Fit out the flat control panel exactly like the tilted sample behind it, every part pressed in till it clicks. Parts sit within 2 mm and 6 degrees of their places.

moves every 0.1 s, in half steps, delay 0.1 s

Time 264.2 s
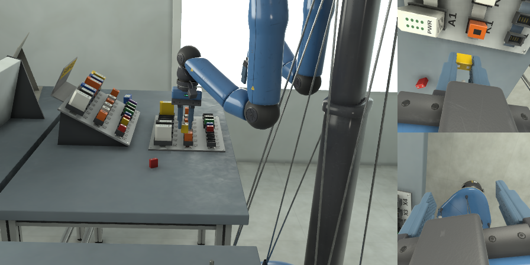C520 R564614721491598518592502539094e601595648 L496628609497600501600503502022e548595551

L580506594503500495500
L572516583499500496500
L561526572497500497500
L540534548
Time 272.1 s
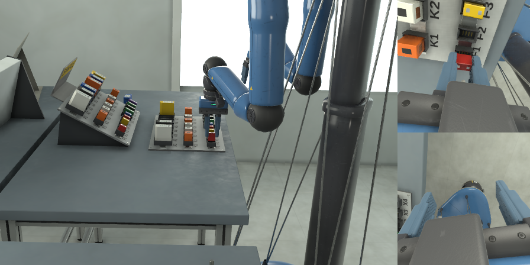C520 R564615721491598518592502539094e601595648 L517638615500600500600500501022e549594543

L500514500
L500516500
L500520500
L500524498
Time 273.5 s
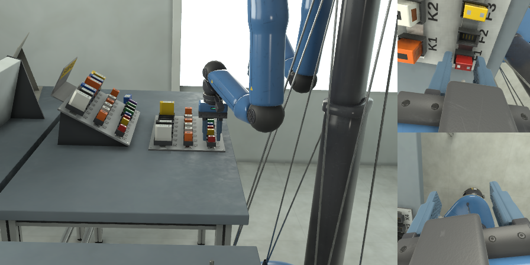C520 R571609734491597524596502528072e598595656 L517640615500600500600500501035e550594543

R546466577509522502500 L455442468500478500500
R536472565506518501500 L427450444502464501500
R526480547504514499500 L413460429505456505500
R518486533502510500500 L409466421506452507500
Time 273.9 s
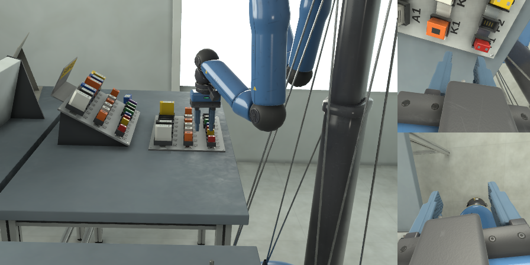C520 R580602751493595531599503512072e597592669 L507629608500600502599500517035e551594545

R510492516 L410468417507450511500
R503496505 L412468416505452513500
L415468414503452512500
L417468411503450512500
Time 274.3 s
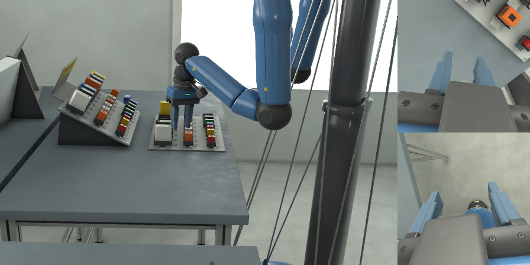C520 R583600756495595531600503508072e597591673 L488622591492600506586504551035e556594548

L420468406503450514500
L422468406503452514500
L432474414501456512500
L445484425500464508500
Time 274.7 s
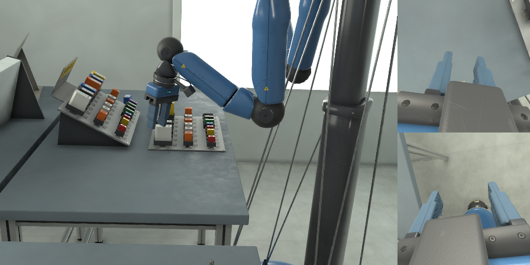C520 R583600756495595532600503508072e597591673 L471615571482598505561507579035e551595554

L460498444499474502500
L475510465499482496500
L488510484
L497504495
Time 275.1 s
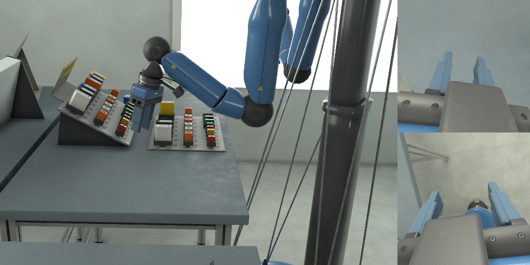C520 R583600756495595532600503508072e597591673 L462614558480598501543508590035e544595556

hold
hold
hold
B500498504
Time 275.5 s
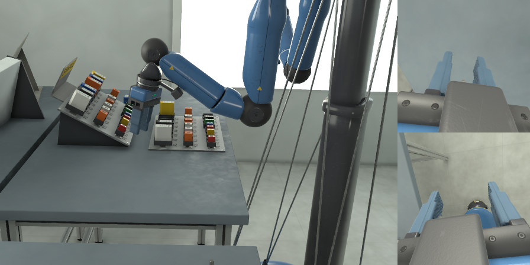C520 R583600756495595532600503508072e597591673 L461615558480598501543508590035e543595556

B499493510
B499488517
B499483524
B498479532
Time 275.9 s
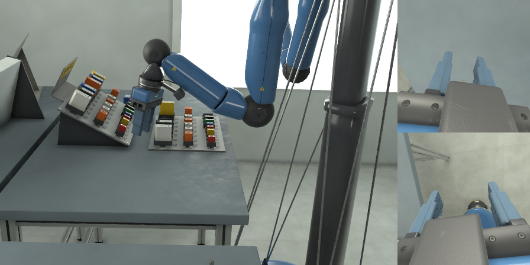C520 R579600757494595532599503511072e596591676 L464615556480598500540508591035e546595557

L500498502 B497475539
B498471544
B498466551
B498462557
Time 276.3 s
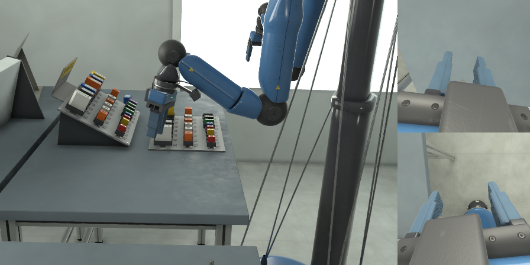C520 R567600764490595531598503522072e593591685 L475614551480598498529508595035e556595561

B497459562
B498456566
B498454570
B498451574
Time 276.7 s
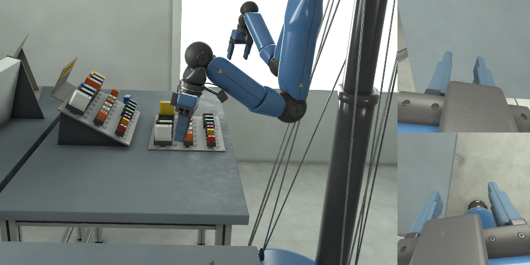C520 R545600772485595528592503540072e585591698 L494615545481598494511508599035e572595570

B497449577
B498448580
B498447582
B498445583
